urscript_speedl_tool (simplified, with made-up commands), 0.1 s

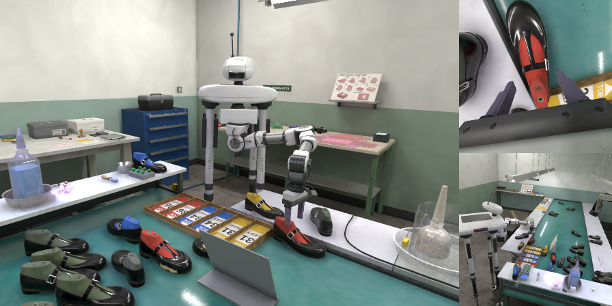R 262 517 1037, 0 100 0, -72 0 -69, 75. Base. Camera 1326, 0 24 97, 100 -2 0

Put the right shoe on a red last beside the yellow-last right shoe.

speedl(in_tool([0.000, 0.000, 0.000, 0.00, 0.00, 0.00]), a=5)
rq_move(81)
set_base([0.000, 0.000, 0.00])
